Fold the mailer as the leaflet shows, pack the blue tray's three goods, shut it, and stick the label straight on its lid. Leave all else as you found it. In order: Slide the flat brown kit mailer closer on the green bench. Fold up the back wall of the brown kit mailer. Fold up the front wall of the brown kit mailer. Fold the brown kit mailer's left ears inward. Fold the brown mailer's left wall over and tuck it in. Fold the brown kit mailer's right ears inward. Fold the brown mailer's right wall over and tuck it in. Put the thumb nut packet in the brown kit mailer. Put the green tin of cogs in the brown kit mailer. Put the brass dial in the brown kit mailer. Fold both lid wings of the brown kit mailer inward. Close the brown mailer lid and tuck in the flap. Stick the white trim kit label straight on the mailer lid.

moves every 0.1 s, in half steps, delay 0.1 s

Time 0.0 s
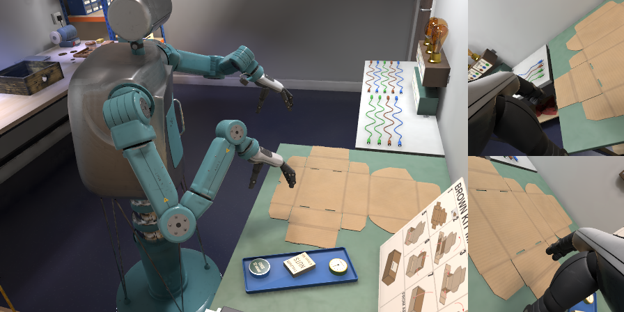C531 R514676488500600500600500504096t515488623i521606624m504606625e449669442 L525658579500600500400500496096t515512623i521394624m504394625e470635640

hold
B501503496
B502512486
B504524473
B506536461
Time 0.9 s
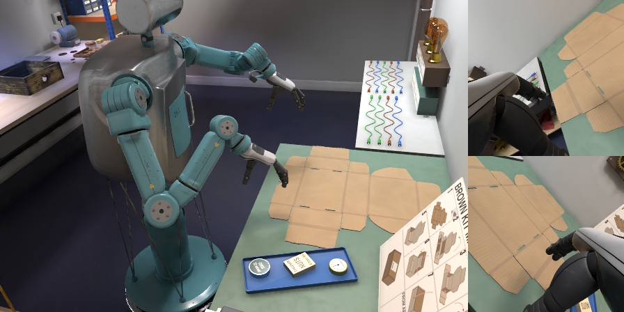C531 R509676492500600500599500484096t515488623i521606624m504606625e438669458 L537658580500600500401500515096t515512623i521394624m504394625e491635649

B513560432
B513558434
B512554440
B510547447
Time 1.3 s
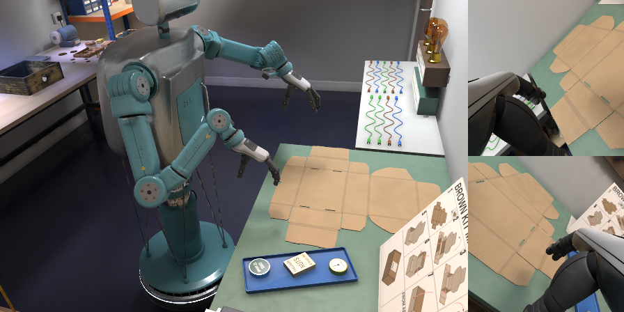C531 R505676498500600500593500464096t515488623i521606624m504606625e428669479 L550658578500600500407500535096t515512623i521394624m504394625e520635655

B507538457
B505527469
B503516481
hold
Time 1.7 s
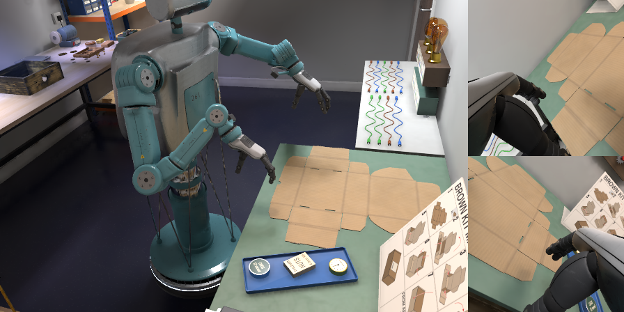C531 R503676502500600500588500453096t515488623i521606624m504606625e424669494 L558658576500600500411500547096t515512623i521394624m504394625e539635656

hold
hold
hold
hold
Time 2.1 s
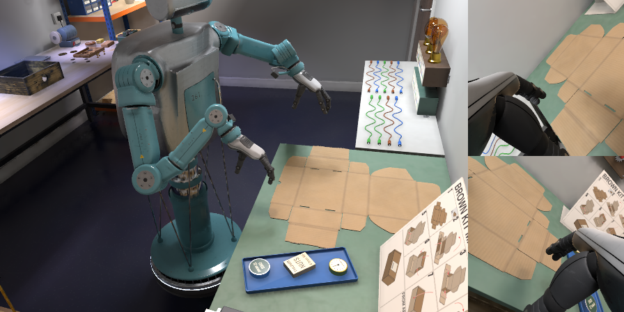C531 R502676501500600500588500453096t515488623i521606624m504606625e423669495 L557658575500600500412500547096t515512623i521394624m504394625e541635656

hold
hold
R532498478500496502500 L537518489503494506500
R565494455501494506500 L572534481504488509500
R581494444503492506500 L569534479503488507500
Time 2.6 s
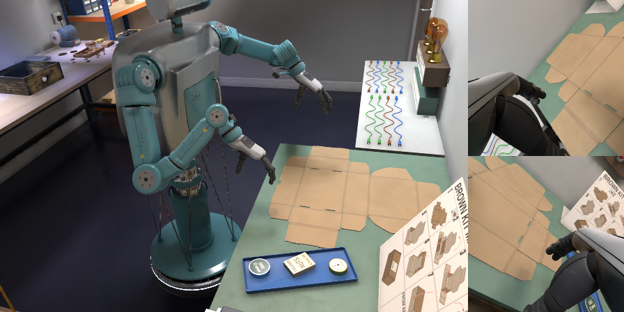C531 R505676500499600500589501454096t515488623i521606624m504606625e425668495 L560659575499600501411498546096t515512623i521394624m504394625e541635655

R581494444503492506500 L548524487501492506500
R577492445503492504500 L535518489501494504500
R579492445503492504500 L535516489501494504500
R581494444501492504500 L537518489503494504500
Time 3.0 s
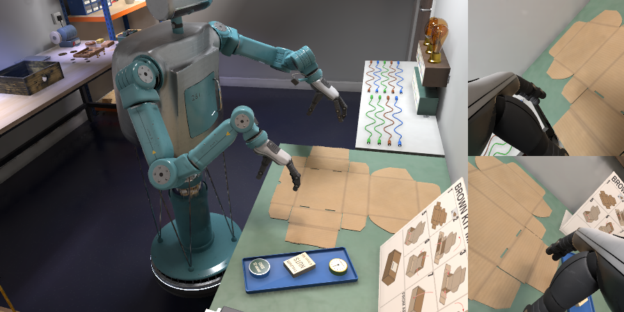C531 R521674488494600502591506459096t515488623i521606624m504606625e440662490 L572665571493600503408492539096t515512623i521394624m504394625e542636649

R579492445501492504500 L537518489503494504500
R580492446501492504500 L535518489501494504500
R579494445501494504500 L535516491501494504500
R580494446501494504500 L537516491501494504500
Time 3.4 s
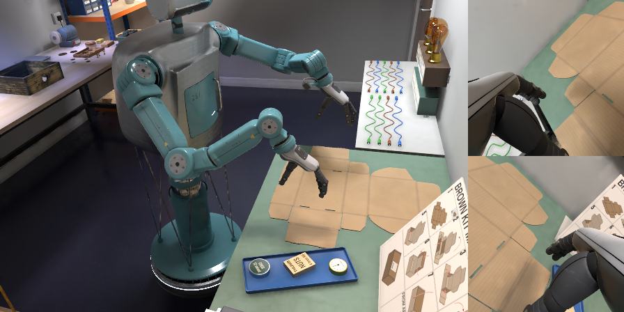C531 R538673476490599504593511464096t515488623i521606624m504606625e455651488 L579669569489599504407488535096t515512623i521394624m504394625e542636644

R576494449501492504500 L535516489500494502500
R547496467 L521510494
R516498487
R502500498 L498500500500500500500
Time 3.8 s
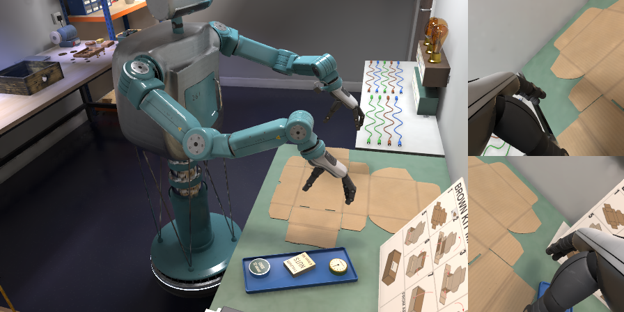C531 R552672467486599505594515469096t515488623i521606624m504606625e468637489 L586672567487599504406486531096t515512623i521394624m504394625e543635640

hold
R500502500500500500500
hold
R500506500 L500504500
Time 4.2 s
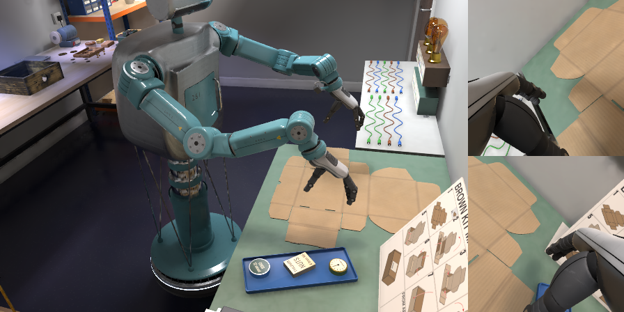C531 R552672466487599504594514469096t515488623i521606624m504606625e468638489 L586672567487599504406486531096t515512623i521394624m504394625e543635640

R500520500e502522502 L500518500e499530492
R500538500e506544499 L502538500e496560489
R502552500500500502500e506558499 L502552500502500502500e495576487
R502554500e506560499 L502554500e495576487
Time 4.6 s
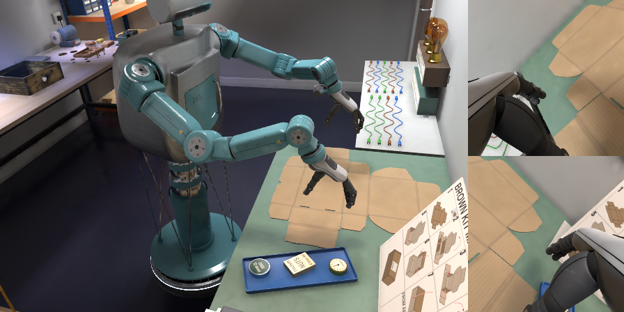C531 R552676466487599504594514469096t515488623i521606624m504606625e469642489 L586676567487599504406486531096t515512623i521394624m504394625e542642639

R500550500e504560497 L500550498e496570491
R500540500e503556495 L500540500e501562494
R500538500e503556495 L500540500e501562494
R500540500e503556495 L500540500e500564492
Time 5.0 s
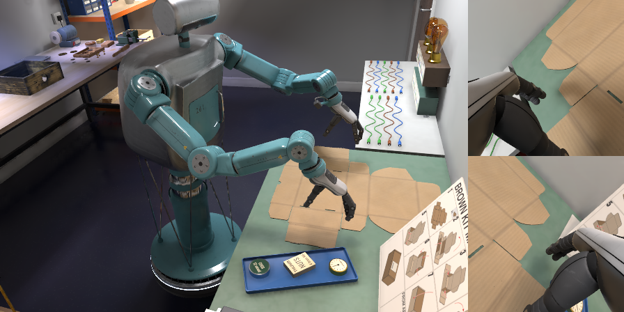C531 R552687466486599504594514469096t515488623i521606624m504606625e470655488 L586686567486599505406485531096t515512623i521394624m504394625e541656637

R498536500e505556493 L500536500e500564490
R500524500e507552493 L498524500500500498500e502562487
R500508500e505532495 Le497542486
hold
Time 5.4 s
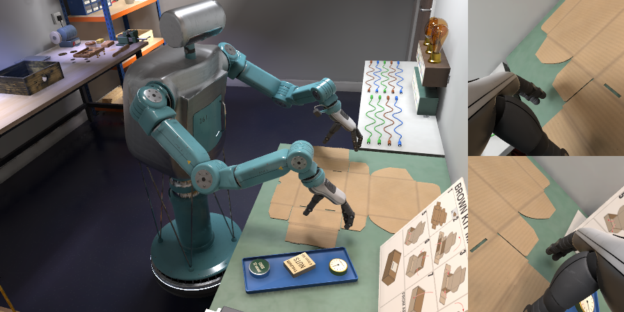C531 R552694466486599504594514469096t515488623i521606624m504606625e471667487 L586694567486599505406486531096t515512623i521394624m504394625e541670635

R498496500500500498500 L500496500
hold
hold
R502502500
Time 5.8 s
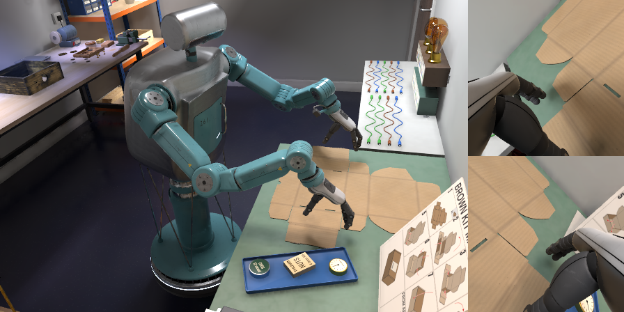C531 R552694466487599504594514469096t515488623i521606624m504606625e471668487 L586694567487599505406486531096t515512623i521394624m504394625e541672634

R500508502 L498510500
R499524506 L494526499
R499536506 L492536500500498502500
R501534504 L496534499
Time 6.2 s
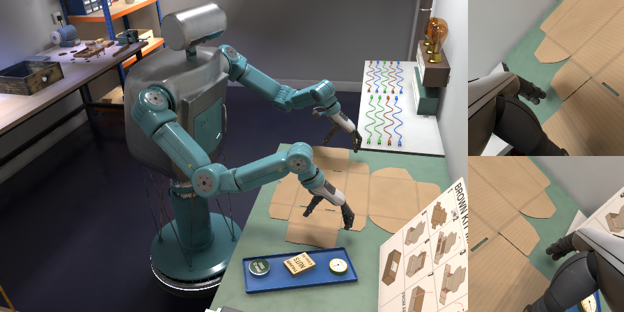C531 R552696467487599504594514469096t515488623i521606624m504606625e470669487 L585696567487599505406486531096t515512623i521394624m504394625e540673634

R500524502 L498524498
hold
L500502500
hold
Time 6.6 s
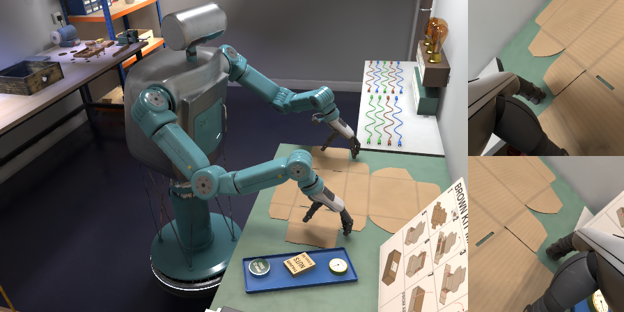C531 R552701467487599504594514469096t515488623i521606624m504606625e469671488 L584701567486599505406485530096t515512623i521394624m504394625e539675634

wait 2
R500504498 L500504500
R500510498 L500510500
R500514500 L500514500
R500512500 L500512500
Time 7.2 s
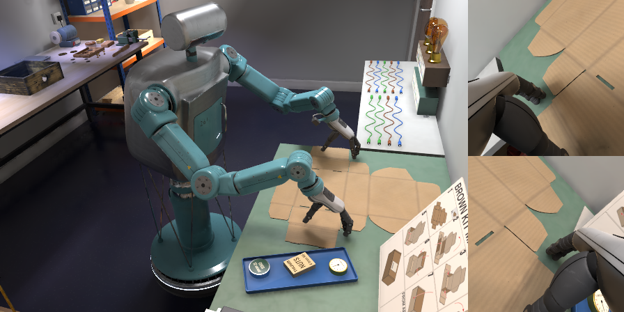C531 R552702467487599504594514469096t515488623i521606624m504606625e469671488 L585702567486599505406485530096t515512623i521394624m504394625e538675635

R500512500 L500512500
R500500500 L500500500
L498498500500500502500
L500500500m500499500
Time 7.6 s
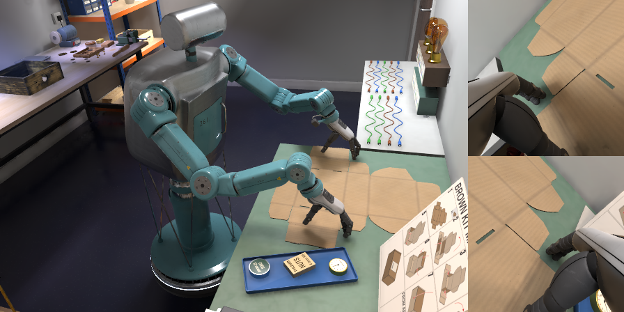C531 R552703467487599504594513469096t515488623i521606624m504607625e469672489 L585703567487599504406486530096t515512623i521394624m504394625e538676635

hold
hold
hold
R496500509502498502500 L491502496
R489500518 L480504493
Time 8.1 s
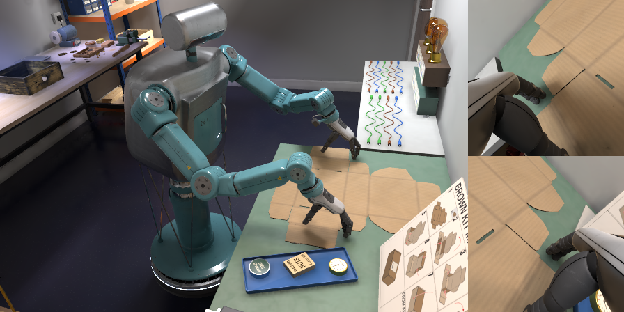C531 R552703467487599504594514469096t515488623i521606624m504606625e469672489 L585703567486599504406486531096t515512623i521394624m504393625e538676635

R478500522 L467504496
R467502520 L460502501500500500500m500501501
R464502515 L460502505m500502501
R466500513 L463502509m500503501
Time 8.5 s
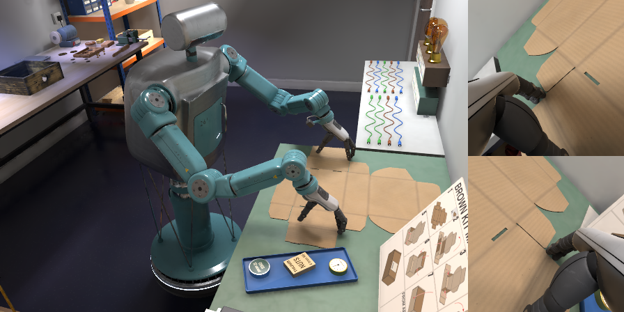C531 R548703471487599505594514470096t515488623i521606624m504607625e465675489 L579703566487599504406487531096t515512623i521394624m504392625e536678636

R458500514 L456502514
R446502516 L446502518
R441502519 L441502519
R441502519m500498501 L441502519m500503500
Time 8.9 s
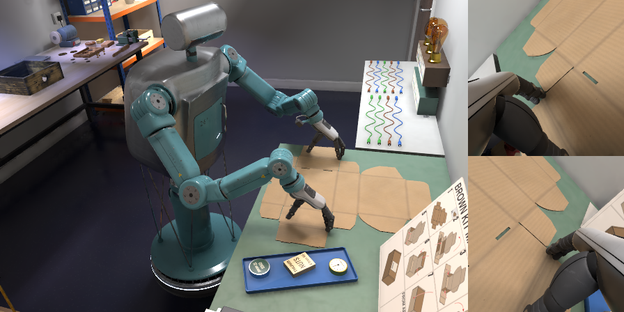C531 R537702475487599504594514470096t515488623i521606624m504608625e455682489 L568703570488599504406487531096t515512623i521394624m504393625e532682640

R441502519 L441502519
R440502517m500497501 L441502519
R440502517 L441502519
R441502519 L441502519m501502500
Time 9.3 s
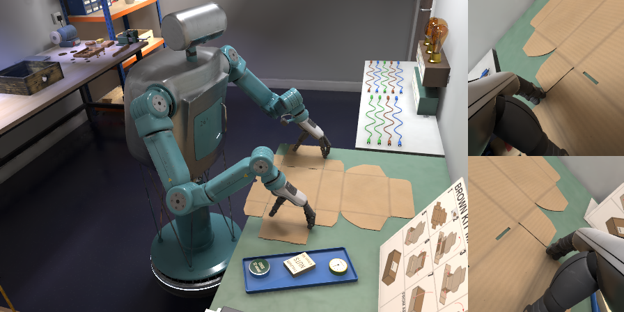C531 R526702479487599504594513470096t515488623i521606624m504607625e447686489 L557703573487599504406487531096t515512623i521394624m504394625e528684644

R441502519 L441502519e483510517
R442502517m500498500 L442502517e485508515
R452502515 L452502515m500501501
R463502511 L463504511
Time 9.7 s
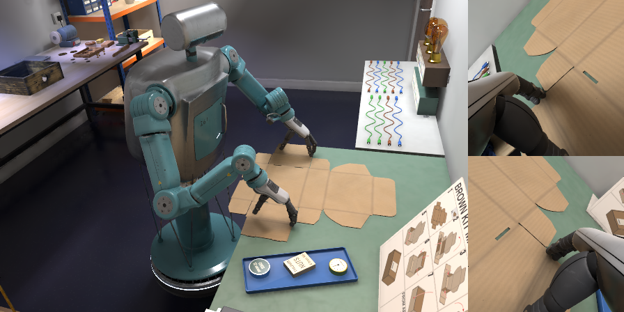C531 R512702483487599504594514470096t515488623i521606624m504606625e434690490 L543703578488599504406487530096t515512623i521394624m505394625e524687648

R477502506 L475504507e501500506
R485502505 L483504505e510492508
L493504503e509492506
Lm499504501
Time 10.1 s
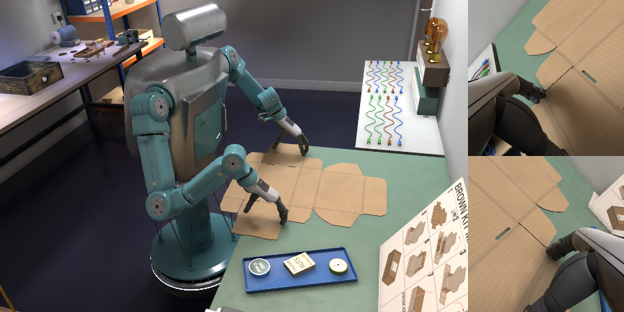C531 R508702484487599505594514470096t515488623i521606624m504606625e431690490 L538702579488599504406487530096t515512623i521394624m505392625e524687649

R503500493 L505502503
R506492487 L511494506m499505501e516486507
R511462482m500499500 L518466509e564442515
R511438482m500501500e537470467 L522440508m500501500e592406515
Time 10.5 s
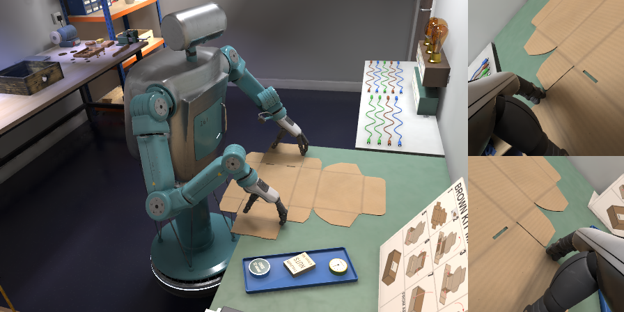C531 R508702483486599505594514470096t515488623i521606624m504605625e432690489 L539702580487599504406487531096t515512623i521394624m504395626e526685650

R508452488e525474471 L516452507m500498500e565428510
R501482496 L505480503e523472504
Rm500501500 L500496500m500498500
hold
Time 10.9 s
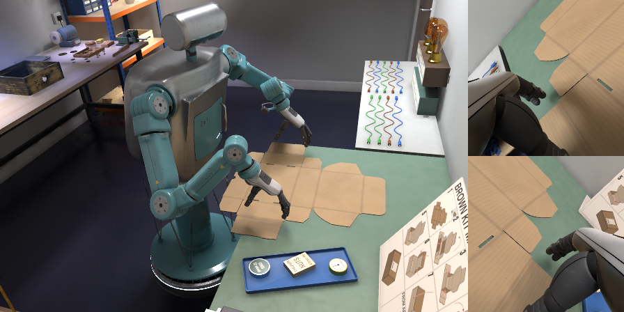C531 R509693481486599505594515470096t515488623i521606624m504606625e437686485 L542694581487599504406486530096t515512623i521394624m504395626e538672652

hold
Lt501511496i502488495m500483496
Lt501516493i502491496m500478493
Li503491496m501478492
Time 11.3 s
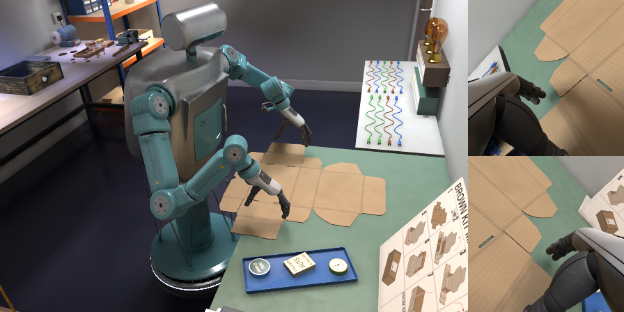C531 R509693481486599505594515470096t515488623i521606624m504606625e437686484 L542693581487599504406486530096t516518621i522389622m504384624e538672652

Li502491495m501479488
Lm500483489
Li501492495m500487491
Li501492494m500492494
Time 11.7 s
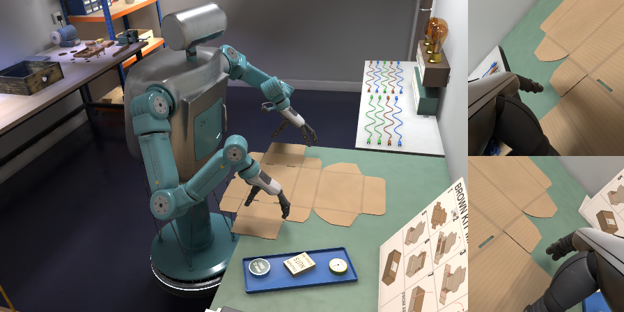C531 R509693481486599505594515470096t515488623i521606624m504606625e437686485 L542693581487599504406486530096t516527617i524382618m505360612e538672652

Li501492495m500494496
Li501492494m500495496
Li501492494m500495496
Li501492494
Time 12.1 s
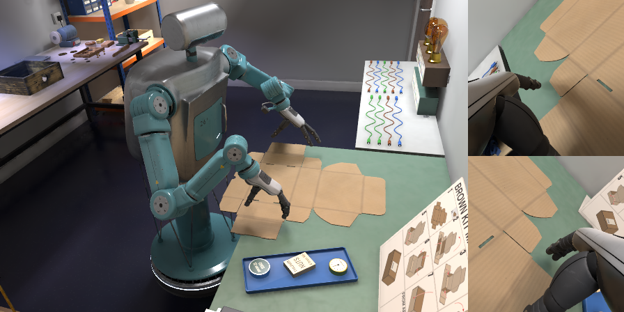C531 R509693481486599505594515470096t515488623i521606624m504606625e437686485 L542693581487599504406486530096t516527617i525374614m504350605e538672652

Li501492494
Li500493494
R501498518500492498500e497496494 L505494505497504507500i500493493e505488515
R503498550501478496500e491490483 L512484512491508518500i501493493e510468545
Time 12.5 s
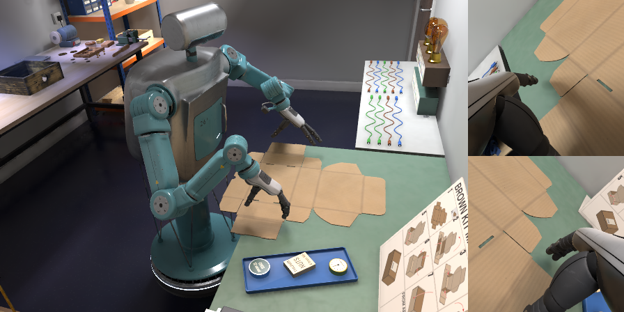C531 R509693481486599505594515470096t515488623i521606624m504606625e437686485 L542693581487599504406486530096t516527616i526366607m504347602e538672652

R504496575501468496500e488484478 L518474519485512527500i501493493e508456564
R504498585501466496500e498492490 L520470521483514530500i501494493
R504498585501466494500 L520472521483514530500i500496495
R506498584503466493500 L520476521483514530500i500496495
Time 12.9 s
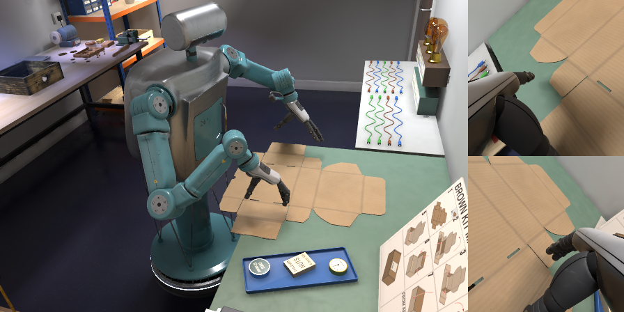C531 R510692494488599502599512489096t515488623i521606624m504606625e435684482 L544689584470595497412474540096t516527616i527359600m504347602e540665663

R505500582503464493500 L520478523483514530500
R503504583503464493500 L523484524481514530500
R503508583503466493500 L523490524483514530500
R503514583501466494500 L523490524483514530500
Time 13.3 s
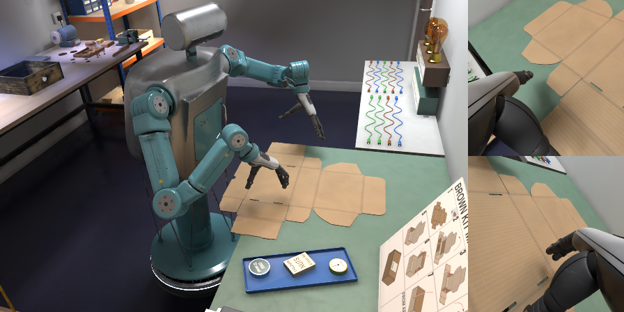C531 R512693512493600501599507515096t515488623i521606624m504606625e438686485 L548684589450586490424461553096t516527616i526356597m504347602e537661672

R505516582501466494500 L523490524483514528500
R503518583501466496500 L523492526483512528500
R505518582503466495500 L523492524483512530500
R505518580503466493500 L523492524483514530500
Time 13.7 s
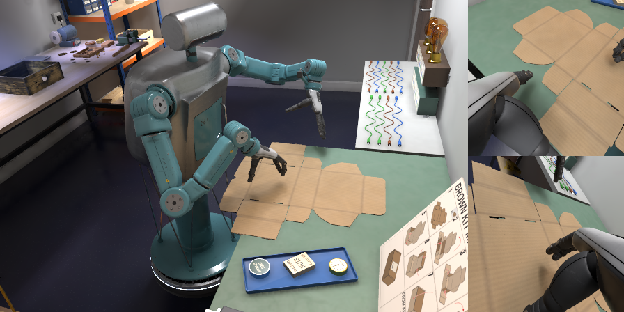C531 R513696530497600500592503539096t515488623i521606624m504606625e442689491 L552681594432572486439454565096t516527616i526356597m504347602e535660676

R503522560501474496500 L522492522485516529500
R501530528502488498500 L522492522485514529500
R499532506 L520494521483514530500
R498526500 L518498519483514528500
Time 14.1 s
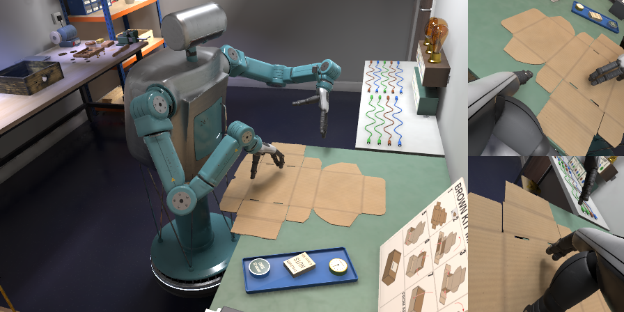C531 R514701542500600501583500555096t515488623i521606624m504606625e444691495 L556679599416553487457451576096t516527616i526356597m504347602e537661672

R498516500497500493500 L512514508483514528500
R496508501494500477500 L503536495485514529500e513512461
R492502501489500465500 L497550486485516529500e514514455
R490502502489500461500 L497552484485516529500e512518447
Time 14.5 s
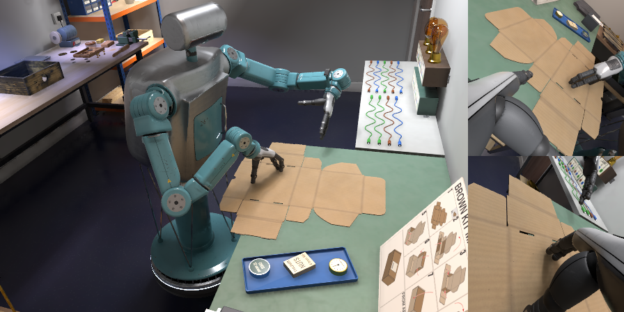C531 R514705542507600499583495555096t515487623i521606624m504606625e438692495 L559681601406532491476455586096t516527616i526356597m504347602e539664665

R490504502489500461500 L497542486488512523500e510514453
R490504502489502461500 L499520492
R492502501490500469500 L492504477
L481500442e501506482
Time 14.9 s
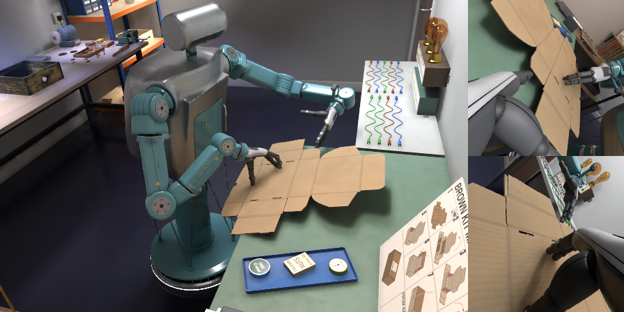C531 R513704543534594490580477556096t516487623i521606624m504606625e424694496 L558688598401516497490459591096t516527616i527356597m504347602e541667656

Rt500501500 L474500413e502510469
L470498406e503514461
L468496406i502496494e500516455
Rt500502501 L468496406i503495492e499512451
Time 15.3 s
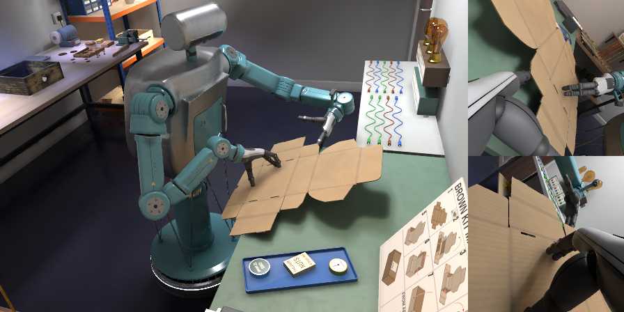C531 R512705543540591488578474557096t515487622i521606624m504607625e421694496 L552688581401517497490459591096t516527616i526356596m504347602e542670647

L474496427i503495492e499508462
Rt500501500 L487498464i502495492
R500502500500500500500 Li501495492
Rt500499500 Li500495492
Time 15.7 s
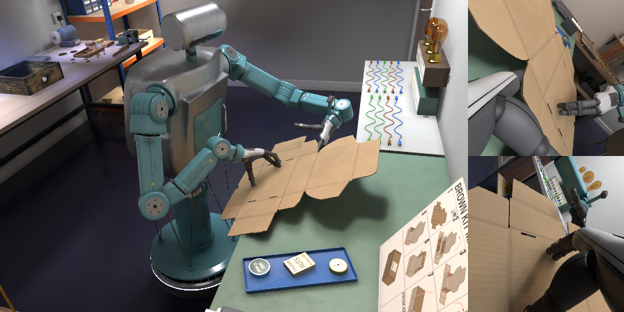C531 R512704543540591488578473557096t515489623i521606624m504606625e420694496 L548688568401517497490459591096t516527616i528352592m504347602e542671642

L500500500498500500500i499496493
Li498499498
Li498503504
R502502500500500502500 L500498500i499505508
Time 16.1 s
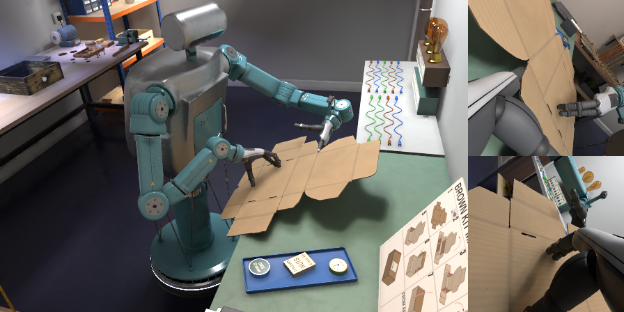C531 R512704543540591488578473557096t515488623i521606624m504607625e420694496 L548688568401516496490459591096t516527616i527348585m504347602e541671642

R504502499504500511500 L504498499i500505507
R506502497506500521500 L506496499i502503504
R507502497507500527500m501500500 L504496499i504502502
R507504497508502531500 L500496500i505502502
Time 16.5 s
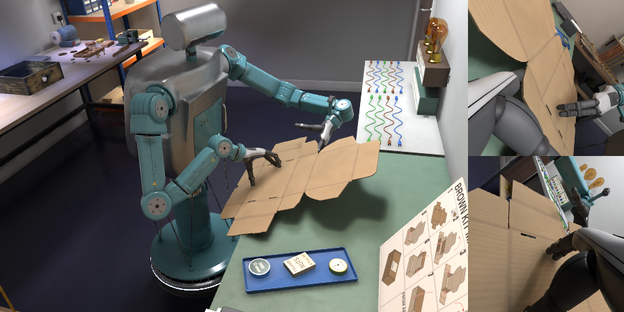C531 R513704543534593491579476556096t515488623i521606624m504606625e424693495 L548687568401516497490459591096t516527616i525355595m504347602e542670641

R507506497508502533500 L498498500i506502501
R507510497506498533500 L498502500i506503502
R511514494502492534500 L496504501i506504503
R513516492500484533500m501500502 L494504501i506504504
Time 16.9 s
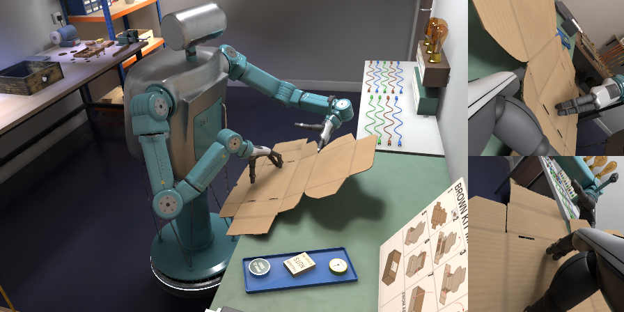C531 R513703542515599499582488556096t515487623i521606624m504606624e437692494 L548688568401516496490458590096t516527616i527356596m504347602e541671642

R512516490493476528500m501501502 L492500501i506504505
R512518490488470521500 L492494501i505505507
R512520490486468511500m501503502 L489488504i505506508
R510520490486466503500m501505502e523488494 L487486505496504501500
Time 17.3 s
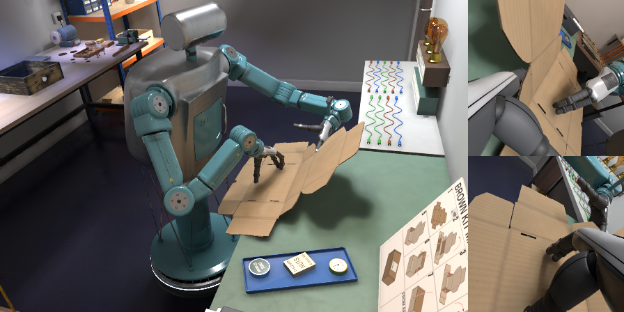C531 R516702540504600497571499570096t515487623i521606624m504602625e445687490 L546688569401516496489458590096t516527616i527357598m504347602e541671644

R509520492485466497500m501507501 L485484505i505505505
R509520492486466492500m500508501 L483484505498504498500i505500499
R507522495488468488500m500510500 L477488508497506494500i505495493
R507520495487470484500m500509500 L473494509494506489500i505495492
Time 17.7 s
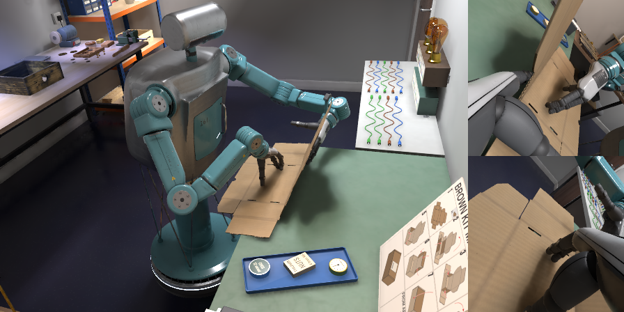C531 R518703539513599492555500584096t515488623i521606624m505602626e446686489 L544685570401516497490458590096t516527616i527357597m504347602e540672646

R505518495488474480500m500509499 L471500509491506483500i504498495
R504516497490476478500 L469504510490506478500i502502501m502502502
R498516500489486474500m500506499 L465508511489506474500i499509511m504504505
R498516498488494468500m500499500 L463514511491506473500i498510513m505507508
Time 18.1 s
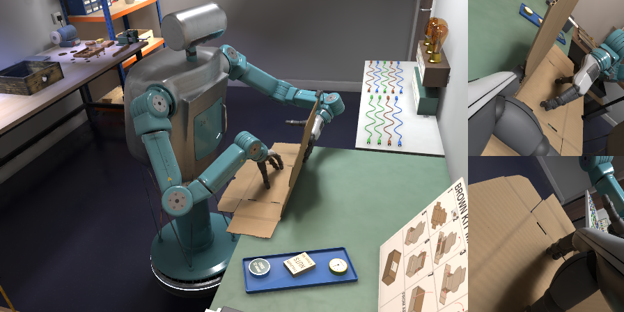C531 R520704538530595490537497593096t516486622i521606624m504611626e442685486 L539685572404528498487463592096t516527616i529351587m503344599e539672651

R495518497487498464500t497504501m500495500 L465518511491506473500i496507510m506508509
R495516497489498463500 L467518510491504473500i496505508m506509509
R494514499489498463500t499505501m500497500 L467520510491504473500i496506508
R494512501489498463500t501505502 L467522510491504473500i498504505m503506506
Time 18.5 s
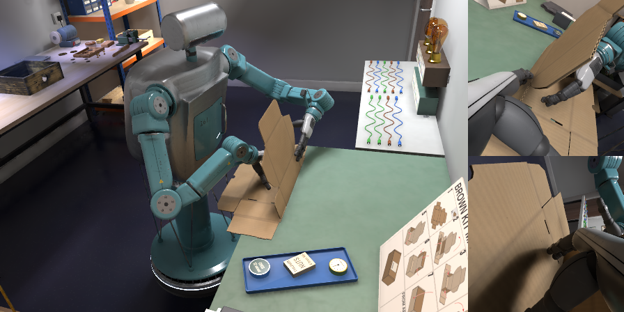C531 R519705538553583483535497594096t514485622i520607624m504608625e432687486 L533689574412547496482473594096t516527616i525358599m506348603e535673659

R494512501490500467500i502498501 L471524509494504481500i501501500m501503503
R496512501491500471500 L475522509496504489500i504494492m497500499
R496510501491500475500t504504502i502497501 L479518506i506494493m495497497
R496510501492500479500 L483516505i505494493m493496496
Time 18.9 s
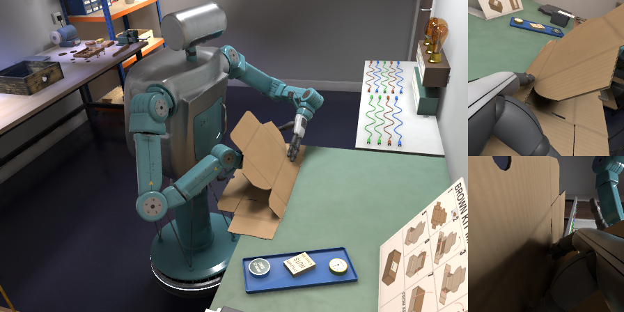C531 R519705538571567478533495594096t512487622i520607624m504607625e420689488 L528693575420559494479481596096t516528616i525361602m506349604e531674665

R498508500493500487500t505504502i503497501 L487516505502502502500i501495493m494497497
Rt505504502 L489516504i498499498m495502502
Rt506504502i503496502 Lm497504505
Li499499498m499505506
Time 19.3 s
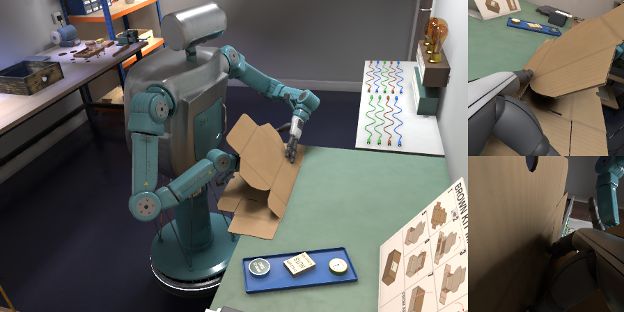C531 R518705538578558476533495594096t513488623i520608623m504607625e415690489 L526695576420560493479483596096t516528616i528356596m502342596e530675667

Li499494492m500508509
R500508500t506503501i503495502 L496508503m502510511
Li499495492m503514515
Rt506503501 Li500502502m502517517
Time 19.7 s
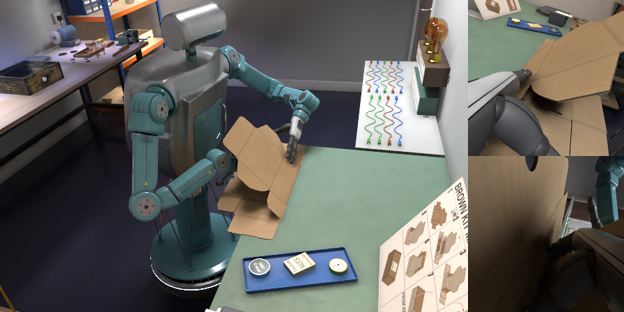C531 R518705538578558476533496594096t514488623i521607624m504607625e415690489 L526695576421560493478483596096t516528616i527352592m504343597e529675667

Rt507504502i503495502
Lm499516515
Lm498515514
Lm496513512
